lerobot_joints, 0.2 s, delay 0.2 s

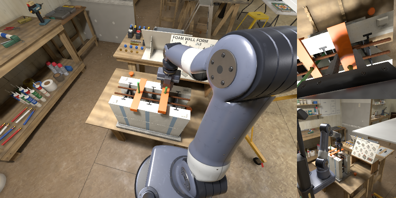R joints -23 26 90 0 64 23, 450 167 395, 0 0 -100, 0 -100 0, 39. Torso joints 574. Base. Head 13 56. Camera 10 170 908, 55 12 -83, 22 -97 0
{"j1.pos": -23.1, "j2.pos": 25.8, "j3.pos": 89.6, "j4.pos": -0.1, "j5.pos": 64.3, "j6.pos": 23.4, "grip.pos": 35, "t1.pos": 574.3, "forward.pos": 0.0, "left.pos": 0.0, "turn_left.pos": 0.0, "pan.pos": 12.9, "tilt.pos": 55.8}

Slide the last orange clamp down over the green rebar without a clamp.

{"j1.pos": -23.0, "j2.pos": 29.2, "j3.pos": 92.3, "j4.pos": 0.0, "j5.pos": 58.2, "j6.pos": 23.3, "grip.pos": 0, "t1.pos": 574.3, "forward.pos": 0.0, "left.pos": -0.1, "turn_left.pos": 0.0, "pan.pos": 12.9, "tilt.pos": 55.8}
